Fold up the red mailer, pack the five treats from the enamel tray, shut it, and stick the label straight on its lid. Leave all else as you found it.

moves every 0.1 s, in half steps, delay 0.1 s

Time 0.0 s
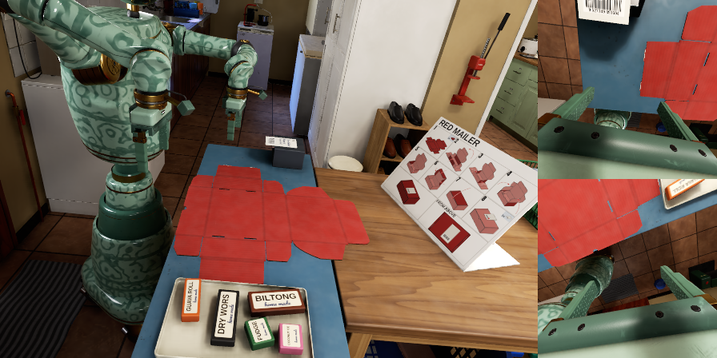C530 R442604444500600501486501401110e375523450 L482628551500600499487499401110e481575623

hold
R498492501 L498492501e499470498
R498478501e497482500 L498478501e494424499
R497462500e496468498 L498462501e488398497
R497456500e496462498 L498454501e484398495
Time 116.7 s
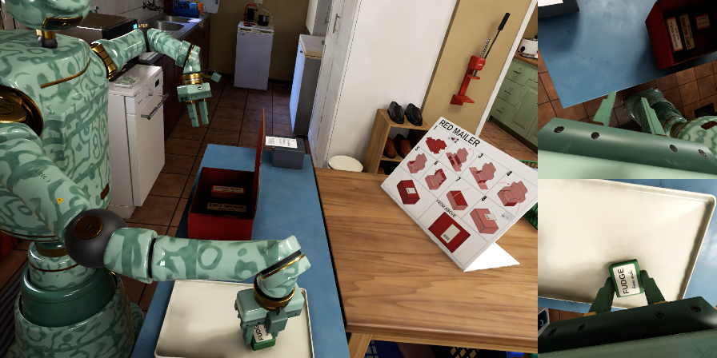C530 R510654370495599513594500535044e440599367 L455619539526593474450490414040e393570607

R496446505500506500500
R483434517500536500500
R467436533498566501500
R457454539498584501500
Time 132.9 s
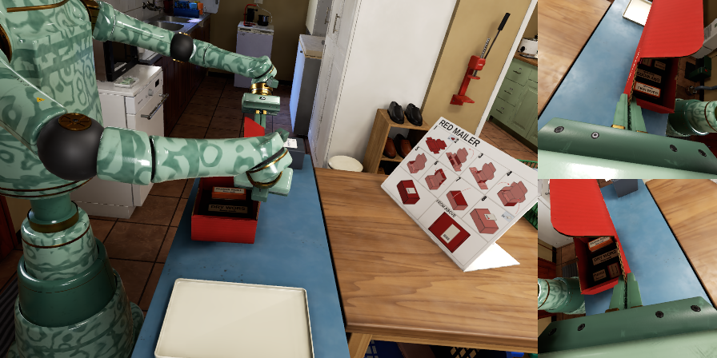C530 R504612433512575565597504477002e433562365 L503611508514575436403497475002e430567575

R475508513496566498500e465468444 L476506488503432500500
R478508514497564500500 L477506485503436500500
R480510517497560500500 L480506482501438502500
R482510520498558501500e500508503 L483506480501440502500e498516497
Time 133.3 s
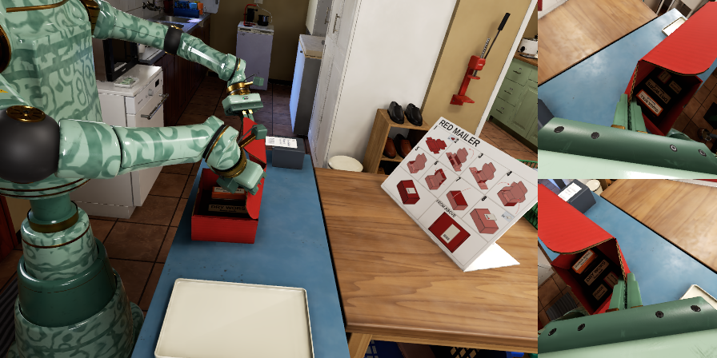C530 R499612435543576549575501433002e427555356 L498611506545575452428499430002e423564584

R485510521497560502500e505542516 L484506477501440502500e506534478
R488510524498564501500e517548534 L487504475501436502500
R492510526497568500500e533538553 L490504473501432502500
R496510525497570500500 L495504469500430500500
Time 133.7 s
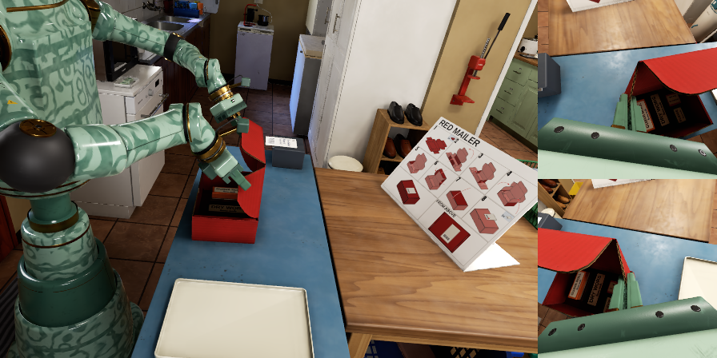C530 R495612439561576522533501406002e430563362 L495611501563575482473500404002e427571576

R499508523499564498500 L496502471500436500500
R500508517499550498500 L500502476500450500500
R498510511499534496500 L497504482500468497500
R491514504499516488500 L489508488501488487500
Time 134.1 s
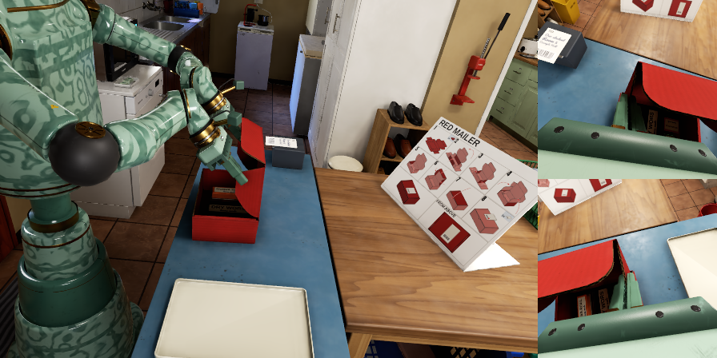C530 R495612444567574496494501400002e437568376 L494611497566574509513500401002e434576560

R480520500498502477500 L478514494501500477500
R469526498498498467500 L468520496501502467500
R463532500499498461500e475546493 L463526497501502460500e470540509
R463536500499500458500e473548500 L463530497499502458500e469540505
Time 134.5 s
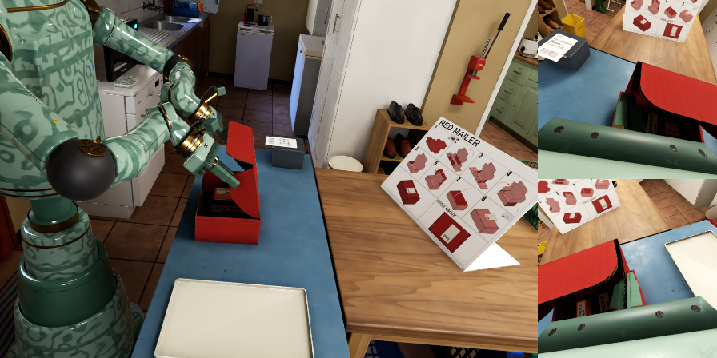C530 R488617443586550496493504400002e433576374 L487616497586550510513497401002e429584562

R466538500499500458500e472552506 L466534497499502458500e470540499
R467540499498498460500e471552511 L468536496498500457500e471542491
R470538499499498464500e473548514 L470534497499500461500e475538486
R477532502499500471500e480538517 L478528496501502470500
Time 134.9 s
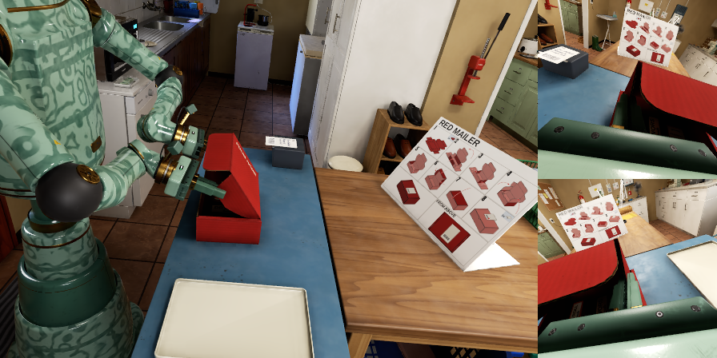C530 R482623443597523497495507400002e427587376 L482623496597523511512494401002e423593560

R484522502499500481512 L485520496499502478500
R491512501497500492500 L490510497
hold
hold
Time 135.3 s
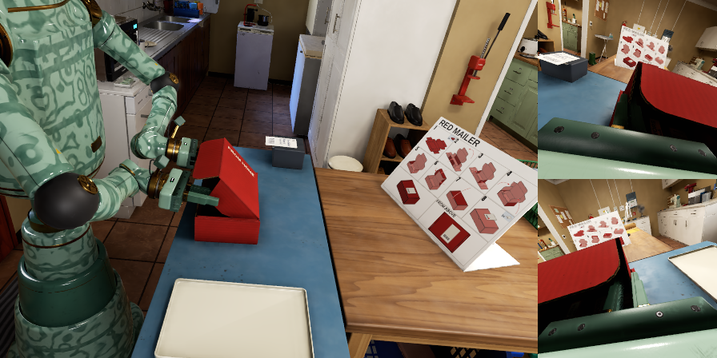C530 R480626443599514496495507400014e425591378 L480625496599513510511493401002e421595559

R488498501501500502500
R464494499
R449490480499500508512
R451484442499498526500e480464428
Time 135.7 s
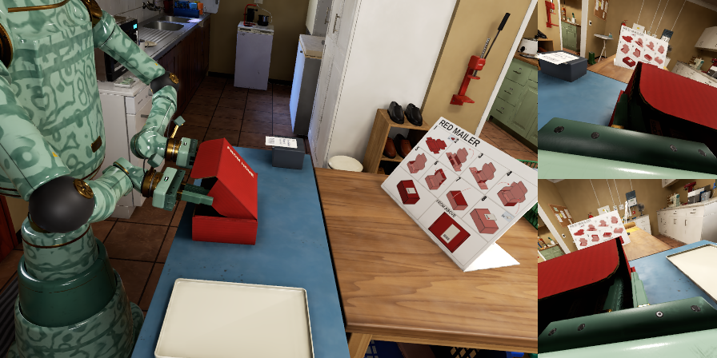C530 R474625441598517496495506400025e421592375 L480625496599513510511492401002e421595559

R468482422491488541516e492416400
R492484434475470550500e504378403
R507486458463454551513e510358421
R510486476458444548500e506358444
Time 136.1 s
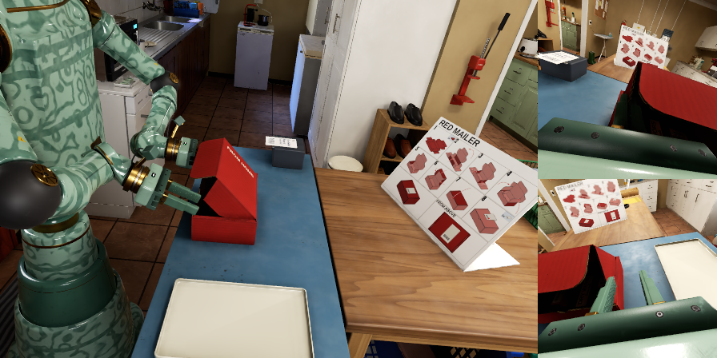C530 R470622428586550510517491402054e421568355 L480625496599514510511493401002e421595559

R508486484456440544512
R506488488456440544500
R506486488457438543512e507408500
R509482489458438545500e516422515
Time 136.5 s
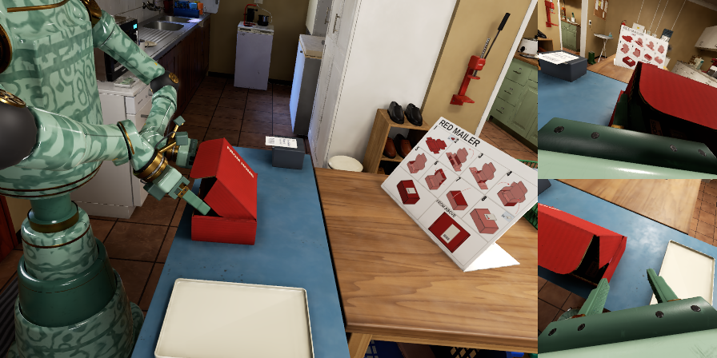C530 R472620425557580521564474428078e422544350 L480625496599514510511493401002e421595559

R510480493461438545510e532426534 Le499500498
R512476503464438546500e545432556
R519470523472440550500e557458572
R525460558487442557500e570492593
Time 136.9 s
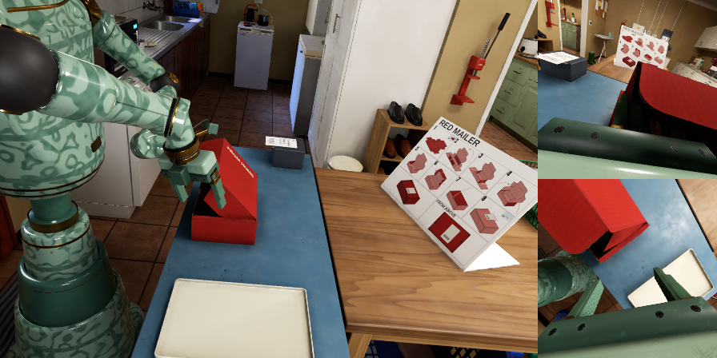C530 R474615426516598515595489472088e431532361 L480625496599513510511493401002e421596559

R522456592499450560500
R516468614504464546500
R508484623504476529500
R498502623501488514500
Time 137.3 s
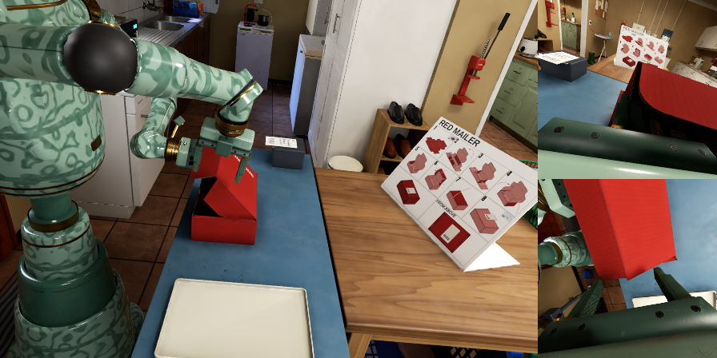C530 R478608449476596514597524502088e446535388 L480625496599513510511493401002e421595559

R492514615501498504500
R493522589e510514572
R495522558
R496512525
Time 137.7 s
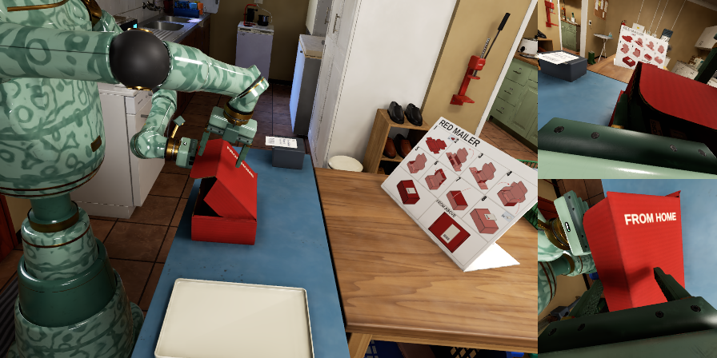C530 R476613469473595514596527503088e449539406 L480625496599513510511493401002e421596559

R499502506
hold
hold
R499504498501500502493
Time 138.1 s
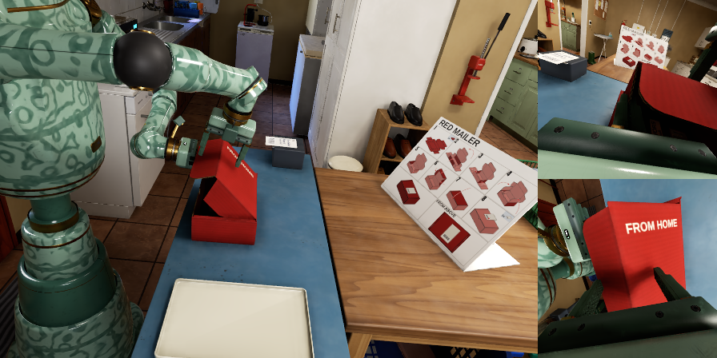C530 R476613470474595514597526503088e449539406 L480625496599513510511493401002e421595559

R498508497500500503486
R498510497499502506500
R498510497 L500502500501500502513
R498508497500500503500
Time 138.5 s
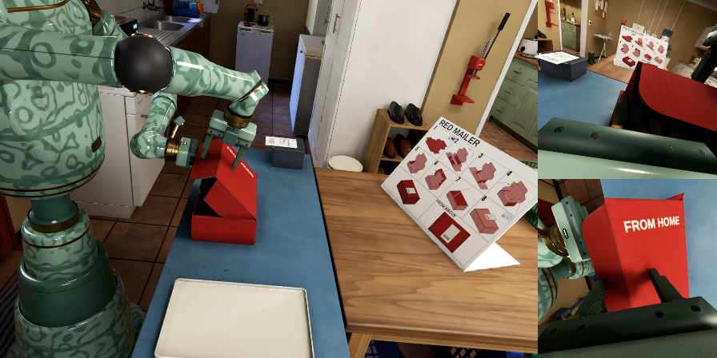C530 R476615470471595515596529502074e449541407 L480626496599514510511493401016e421595559

hold
hold
L496496498
R499502498 L476494498
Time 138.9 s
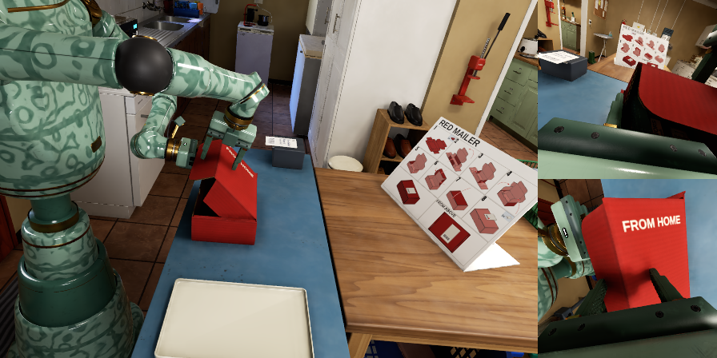C530 R476615470471595514596529502074e449541407 L479626496599514510511493401015e421596559

L454492504498500501508
L446488534498500514500e476496545
L454484563499502530514e479468577
L476486566513514542500e496430590
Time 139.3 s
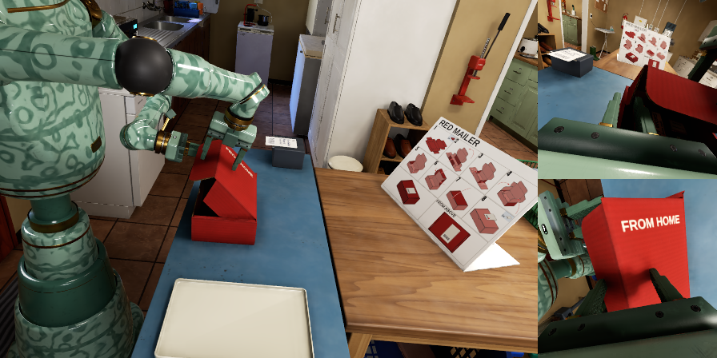C530 R476615469471594514596529502074e449541407 L469623503596526508510493401037e416594569

Re499508496 L497490554528530549511e515398585
L506494533538542549500e525384568
L508494514544550544511e527388544
L509494509546554543500
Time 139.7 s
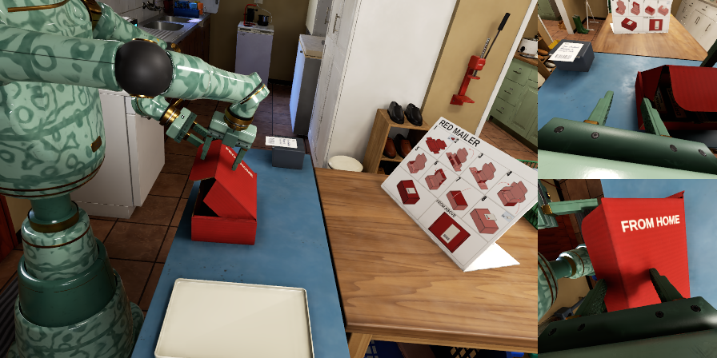C530 R476615469471594514596529502074e449542406 L469621510582557493479519404059e420571583

L509498506546556543509
L512502503543560543500
L516506498536562543500
L524518485517564537500
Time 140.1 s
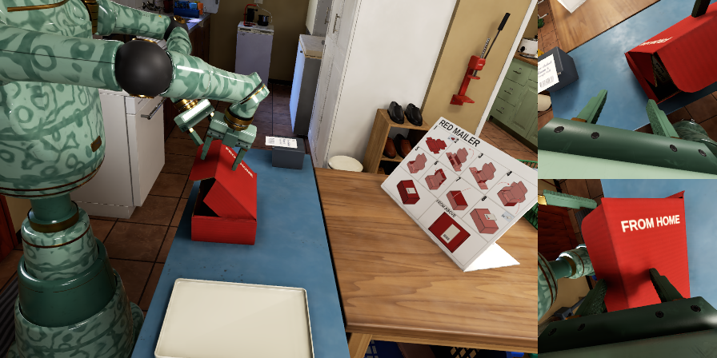C530 R476615469471595514596529502074e449542406 L472622511554583485432532434068e425552585

L530528473501564532500e523458481
L533532471491560529500e531472468
L534530473488554524500
L534528473485550521500e524536465
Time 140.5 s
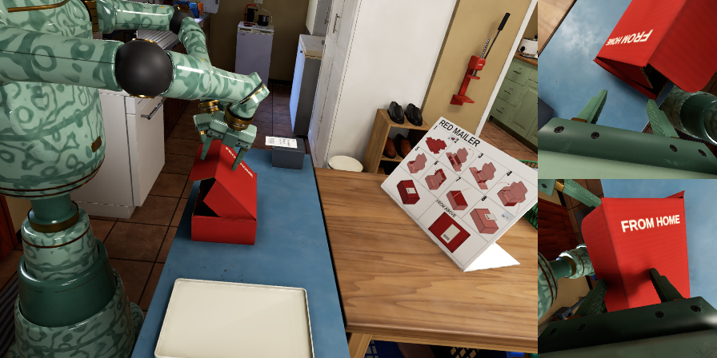C530 R476615469471594514596529502074e449542406 L479629504523590464405513471068e431547579

L528532474487544519500e515562469
L519538482489536515500e514566465
L509532489493522507500
R499500498500500500497 L504520495497508502500
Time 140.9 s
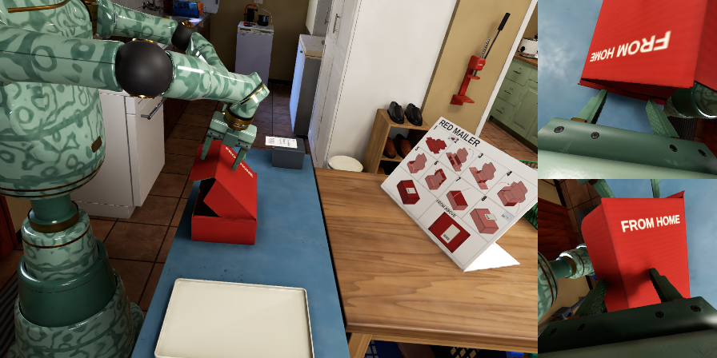C530 R476615469470594514596530502074e449542406 L483637500501588453400500497068e434559572

R497504500501500494500 L499510498
R496510501501500484500 L498508501500500500503
R494516499500500476494
R496520498499500468487
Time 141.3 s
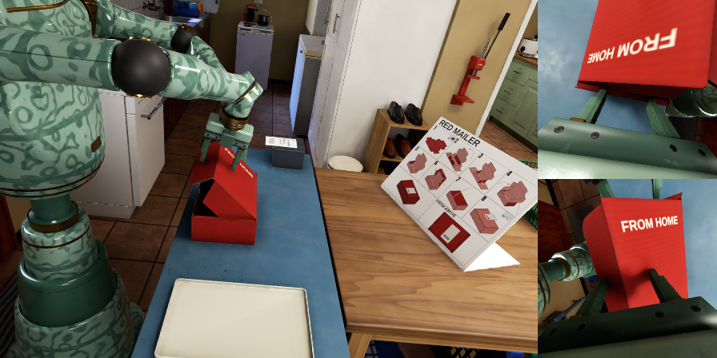C530 R475617469482597514598518502066e449541403 L483637500502588452400501498070e434560572

R497522500500500463500
R499522498501500460492
R500522500501500460500
R502522499502498462494e498480501
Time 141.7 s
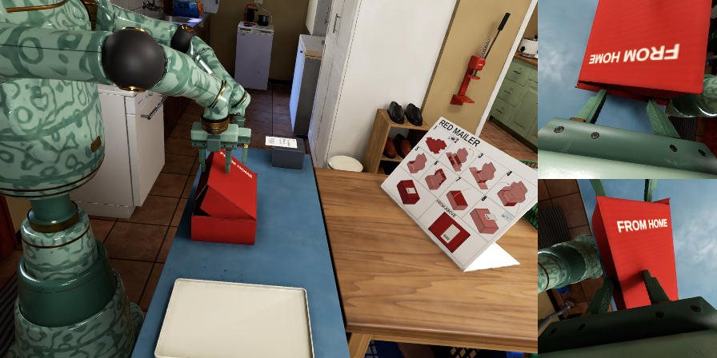C530 R474622469511598514599489502051e448536399 L483637500502588452400501498070e434560572

R503522500502498462500e498486501
R502522499502498462500
R500524500503498466497
R498526501503500470500
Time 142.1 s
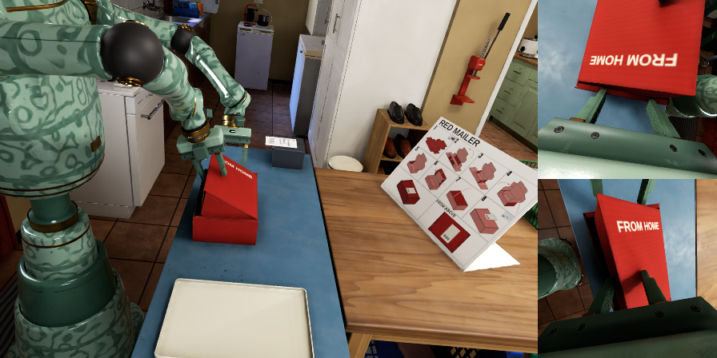C530 R474627469537591517592462502044e448536399 L484637500502588452400501498071e434560571

R497526500503500473500
R497526500502498476500
R497524500500498480500
R500518500499500486505
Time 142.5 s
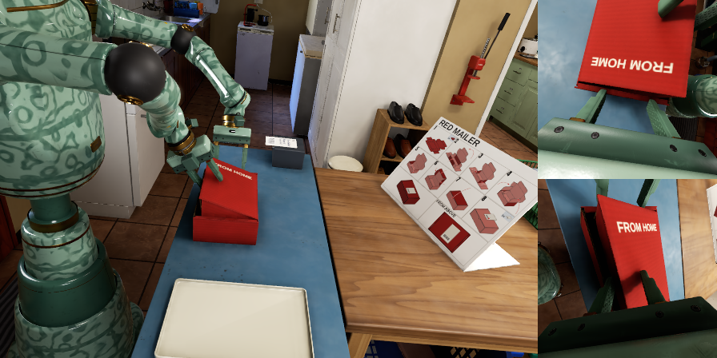C530 R472632469553582519584445502044e449544400 L484637500502588452400501498070e434560572

R500510500498500497500
R499504498497500510507
R494504499496502522500
R494502499495502531510
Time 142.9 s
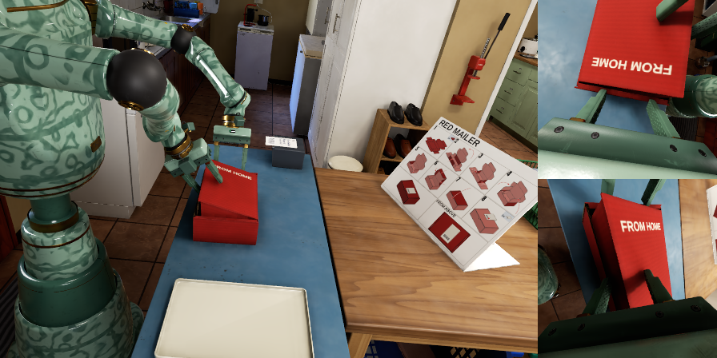C530 R471633469548586517587450502057e449544400 L484637500502588452400501498070e434560572

R487502499494502536500
R484500499496502535510e501474514
R480506500497502534500
R480510500497500534500
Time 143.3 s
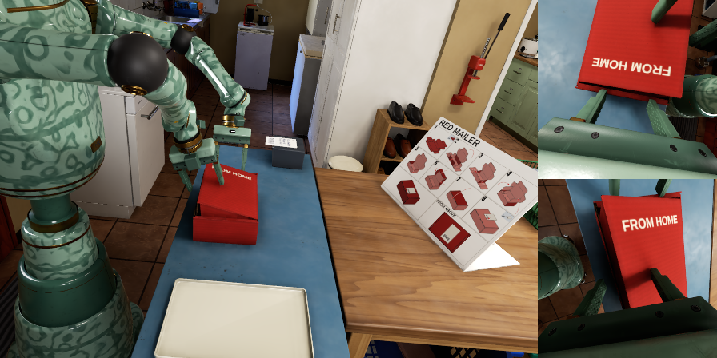C530 R468634469525596514597475502077e449539402 L484637500502588452400501498070e434560572

R481516501499500530500
R486524501501500519500
R490524500501500512500
R494518499499500506503
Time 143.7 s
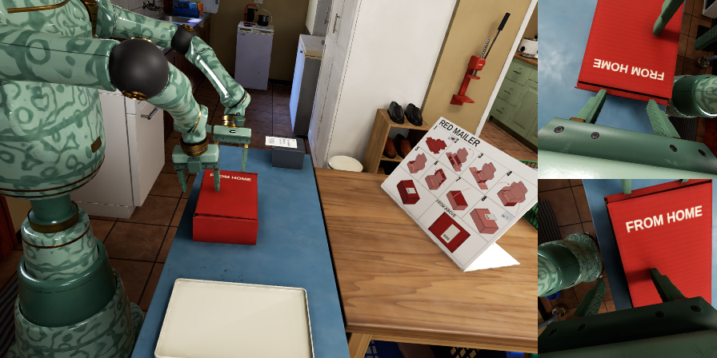C530 R465639469509599514600490502077e449542402 L484637500502588452400501498070e434560572

R497512500500500503500
hold
hold
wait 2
R502484496 L496482508
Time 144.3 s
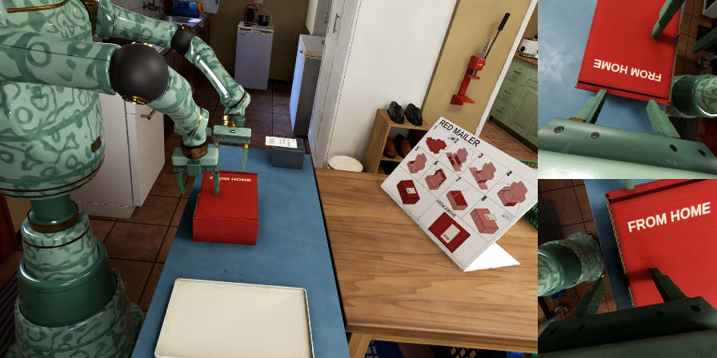C530 R465639469509599514600491502080e449543402 L484637500502588452400501498071e434560572

R508462487501500502480 L495458524505498496491
R527452466505500504500 L505448558512492476500
R543456444511498505475 L514456591519488454491
R556460435512498503500 L522468605522486442500
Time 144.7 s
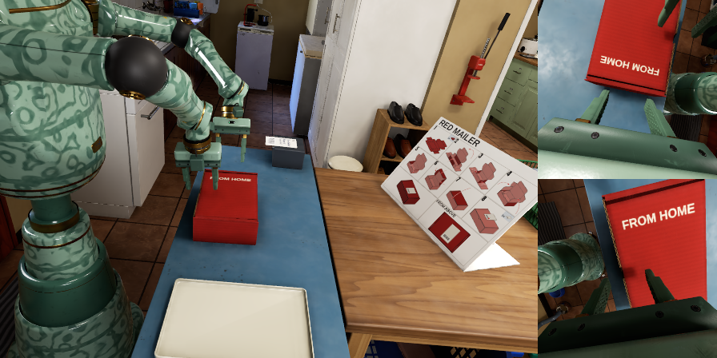C530 R469631464507598517600492502046e447539392 L484629510515590458401514494052e427552583

R561464431512498503481 L527480606521484438491
R561466431512498506500 L531484608522484435500
R558468433512498506490 L531482608522486435496
R544474448510498503500 L533492604516490437500
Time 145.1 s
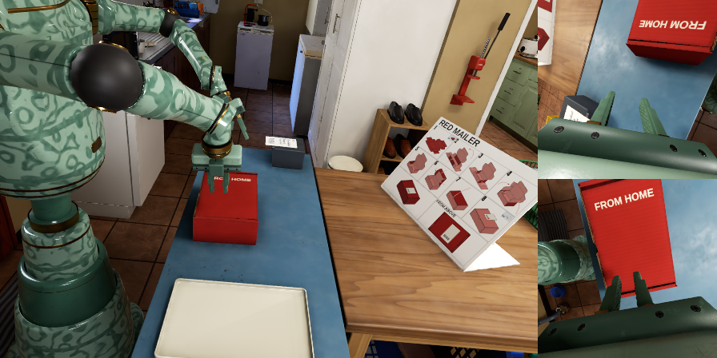C530 R482623448503596526600496503012e442541378 L491624534560577477420559490039e411555596

R530482463507500503500e492500481 L534504599514496441500e423566526
R518490480 L529514588512500449500e431572513
R507496493 L524520574507504458500e445564503
R502500499 L523520560504506465500e455566493
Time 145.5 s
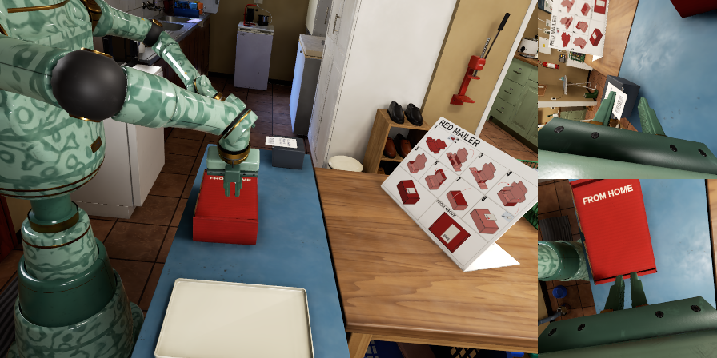C530 R488620441501595531600497504012e441541375 L498625554586548485451587495039e397568600

L523522552504506468500e454580481
L523530542504504475500e462588468
L522540531504502482500e474592454
L516532518
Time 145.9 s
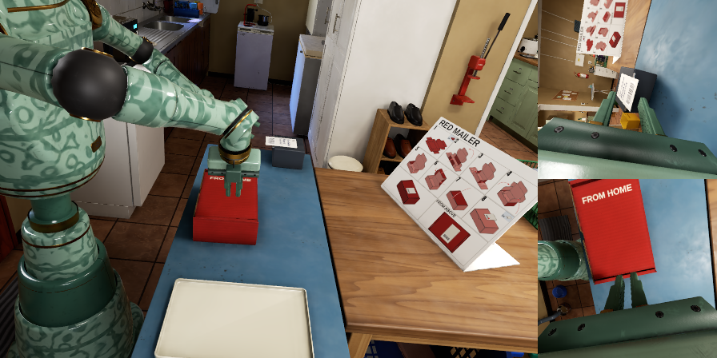C530 R488620441502595531600497504012e441541375 L503630564594529481470596500039e389586594

L504518509
hold
hold
hold
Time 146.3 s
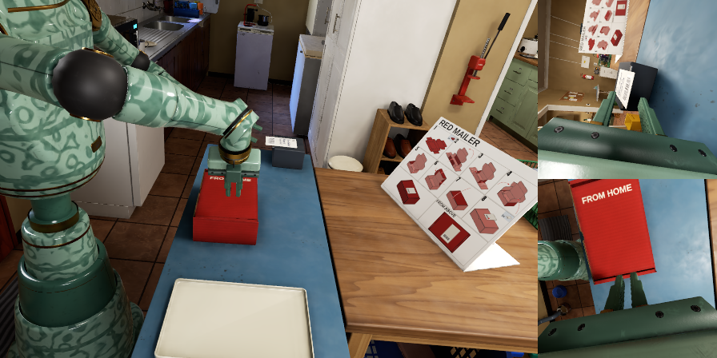C530 R488620442502595530600497504012e441541375 L505633566595527482473596500039e388589592

hold
hold
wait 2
L510504497500500500497
L525508494500500500489
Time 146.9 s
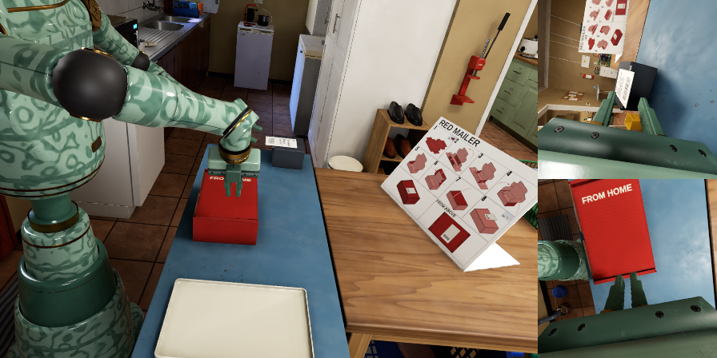C530 R488620442502595530600497504012e441541375 L506634566595527482473596500038e389590591

L539508492
L544508493500500500491
L534508493
L519506496500500500480
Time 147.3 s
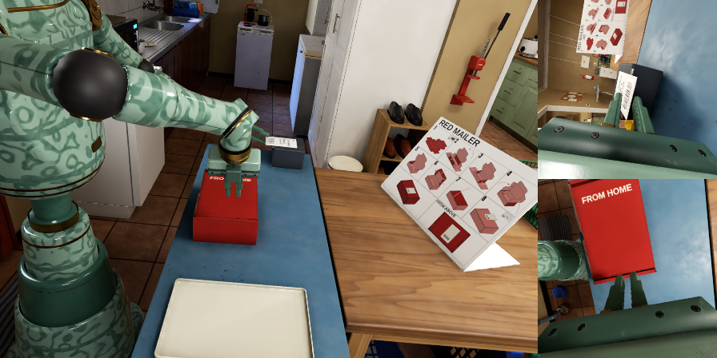C530 R489620441502595530600497504012e441541375 L514635564594527481473596500019e395595584

hold
L501506502
hold
hold
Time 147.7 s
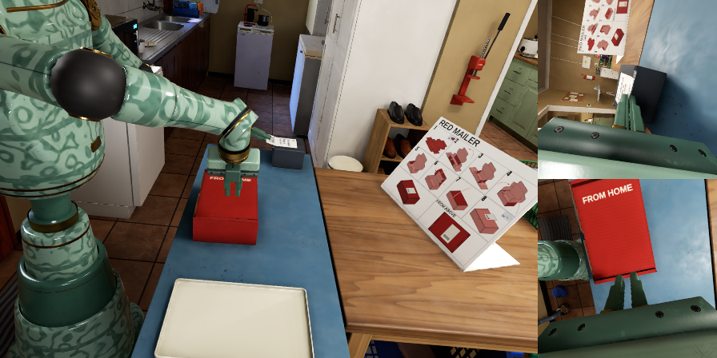C530 R488620441502595531600497504012e441541375 L515635564595526482474597500000e395598582

hold
L501508502
L502500499
L502490499
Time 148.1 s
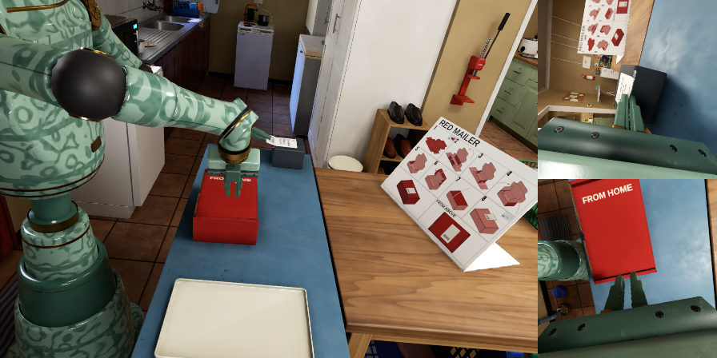C530 R488620441502595530600497504012e441541375 L515635564595526482474596500000e395596583

L498470501
L491450501500500500500
L480442502
L475440503
